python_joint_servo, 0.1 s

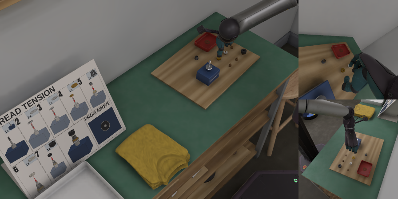R joints 43 82 61 100 58 -77 -57, 572 -75 85, 0 0 -100, 57 -82 0, 20, tips 16 23 106, 17 71 108, 6 44 74, -10 40 66, -21 39 60. Torso joints 802. Base. Camera -57 991 1186, 45 -46 -76, -72 -69 0
arm.servo_j([0.748, 1.429, 1.066, 1.740, 1.018, -1.344, -1.000])
arm.gripper.move(0.020)
arm.move_thumb(0.016, 0.023, 0.106)
arm.move_index(0.017, 0.071, 0.108)
arm.move_middle(0.006, 0.044, 0.074)
arm.move_ring(-0.010, 0.040, 0.066)
arm.move_little(-0.021, 0.039, 0.060)
torso.move(0.802)
base.move(0.000, 0.000, 0.000)

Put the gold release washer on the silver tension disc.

arm.servo_j([0.764, 1.500, 0.995, 1.666, 0.937, -1.262, -1.005])
arm.move_index(0.016, 0.071, 0.108)
arm.move_little(-0.021, 0.039, 0.059)
